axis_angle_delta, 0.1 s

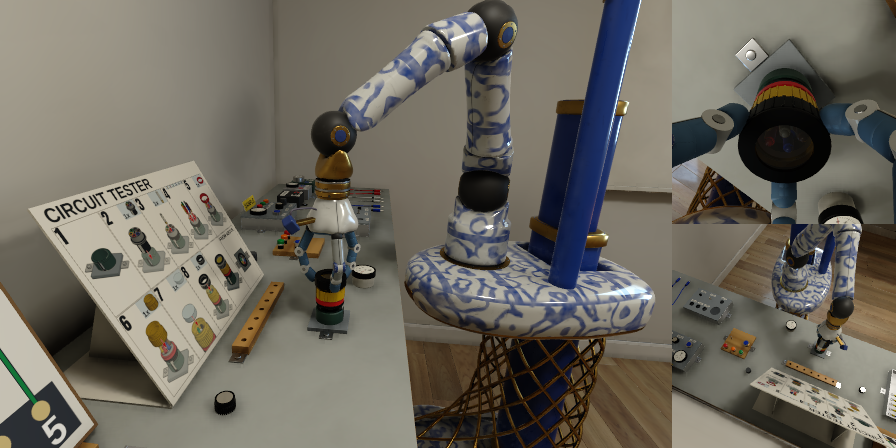R 426 189 93, 0 1 -100, 12 -99 -1, 50, tips 0 -33 146, 28 17 146, -29 17 146. Base. Camera 496 828 390, -11 -95 -29, -99 11 3

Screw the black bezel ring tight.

position: -0.1 0.0 0.0; rotation: 0.00 0.00 -1.00 27.7; gripper: 3.5; thumb: 0.0 2.1 -0.8; index: -2.5 -1.4 -1.2; middle: 2.6 -1.7 -1.2
base: 0.0 0.0 0.0
